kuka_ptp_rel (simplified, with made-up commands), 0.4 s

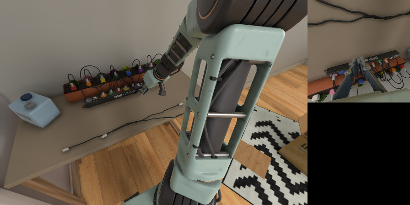R joints 47 14 25 123 44 30 -71, 513 -87 869, 49 26 -83, -22 96 17, 11. Torso joints 210. Base. Camera -7 100 1348, 63 -30 -71, -43 -90 0

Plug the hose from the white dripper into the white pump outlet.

PTP_REL {A1 -4.76, A2 9.13, A3 -3.40, A4 -13.97, A5 -12.39, A6 1.94, A7 -2.90}
GRIP(0.0)
